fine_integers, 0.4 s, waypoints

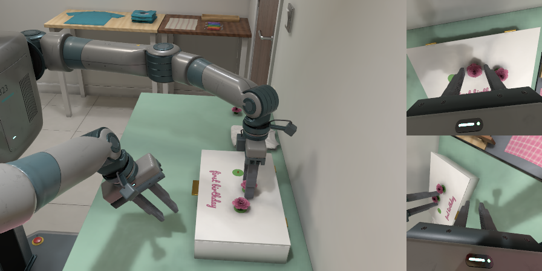R 546 -202 110, 47 25 -85, -81 -27 -53, 29. L 755 -62 87, 0 -1 -100, 0 -100 1, 60. Base. Camera 639 -818 723, -2 84 -54, 100 4 4
54620,-20213,10997,-21471,15013,-3369,2875,75532,-6238,8728,31352,11,30,5959,0,0,0

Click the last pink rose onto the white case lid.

54618,-20203,10996,-21476,15015,-3375,2875,75429,-5699,11473,31443,9,65,6259,-12,-15,2
